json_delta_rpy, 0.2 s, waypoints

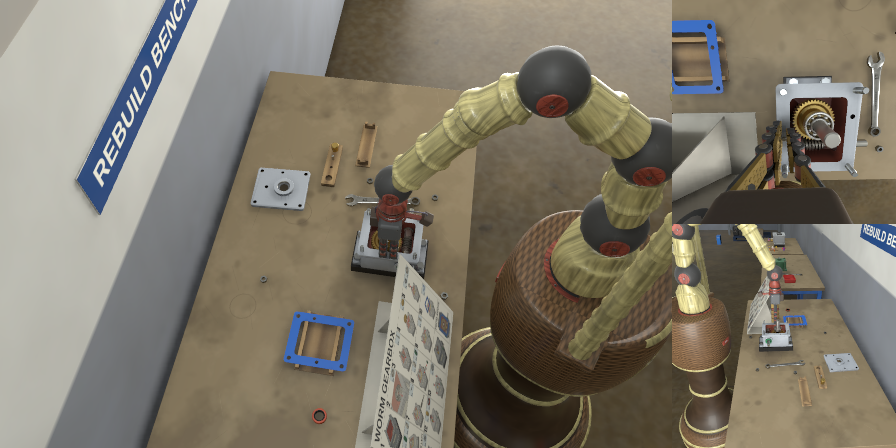R 453 155 142, 0 0 -100, 41 -91 0, 6. Base. Camera 112 830 1465, 32 -43 -85, -84 -55 -4

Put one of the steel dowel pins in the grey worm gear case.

{"arm": {"position": {"x": -1.1, "y": 0.8, "z": -6.5}, "rotation": {"roll": 0.0, "pitch": 0.1, "yaw": 19.5}, "grip": 0.00}}
